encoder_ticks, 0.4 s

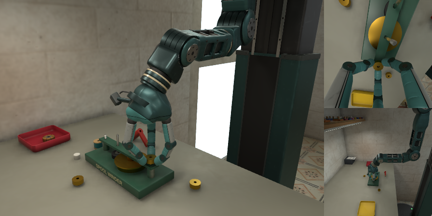R joints -17 -7 96 -16 -52 -154, 394 71 75, 0 0 -100, -100 5 0, 21, tips 0 -19 152, 16 9 152, -16 9 152. Torso joints 834. Base. Camera 628 484 340, -51 -80 -31, -84 54 0
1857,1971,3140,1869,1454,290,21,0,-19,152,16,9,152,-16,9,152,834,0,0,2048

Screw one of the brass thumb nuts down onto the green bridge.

1764,2060,3042,1601,1119,934,6,0,-11,149,7,4,147,-6,4,147,834,0,0,2048
